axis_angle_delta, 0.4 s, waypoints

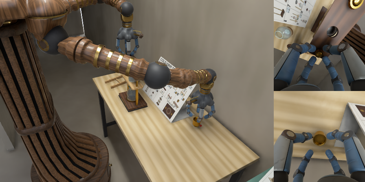R 806 -410 809, 0 0 -100, 59 81 1, 68, tips 0 -44 179, 44 0 179, 0 43 179, -43 0 179. L 524 60 1074, 0 0 -100, -25 -97 0, 36, tips 0 28 179, 28 0 179, 0 -28 178, -27 0 179. Base. Camera 91 -1104 1642, 32 75 -58, 92 -39 0

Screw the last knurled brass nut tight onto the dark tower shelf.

right position: 0.0 0.0 0.0; gripper: 6.8; thumb: 0.0 0.0 0.0; index: 0.0 0.0 0.0; middle: 0.0 0.0 0.0; ring: 0.0 0.0 0.0
left position: 0.0 0.1 -0.2; rotation: -0.16 -0.04 -0.99 0.4; gripper: 2.4; thumb: 0.0 -0.5 0.0; index: -0.4 0.0 0.0; middle: 0.0 0.7 0.0; ring: 0.5 0.0 0.0
base: 0.0 0.0 0.0
